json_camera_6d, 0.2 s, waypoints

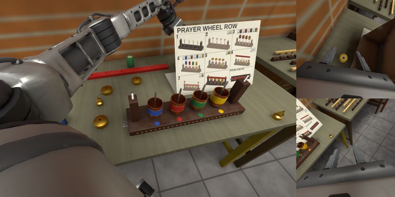R 497 103 113, 35 4 94, 87 36 -34, 43. L 169 -303 635, 63 28 72, 42 66 -62, 58. Base. Head 38 47. Camera 1170, 0 -69 -73
{"right": {"position": [0.497, 0.103, 0.113], "rotation": [0.351, -0.932, -0.092, 0.868, 0.360, -0.341], "gripper": 0.043}, "left": {"position": [0.169, -0.303, 0.635], "rotation": [0.650, -0.697, -0.303, 0.418, 0.661, -0.623], "gripper": 0.058}, "base": [0.000, 0.000, 0.000], "head": [0.668, 0.812]}

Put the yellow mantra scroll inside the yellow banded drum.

{"right": {"position": [0.497, 0.103, 0.113], "rotation": [0.351, -0.932, -0.092, 0.868, 0.361, -0.342], "gripper": 0.043}, "left": {"position": [0.167, -0.271, 0.663], "rotation": [0.654, -0.684, -0.323, 0.386, 0.669, -0.635], "gripper": 0.058}, "base": [0.000, 0.000, 0.000], "head": [0.668, 0.811]}
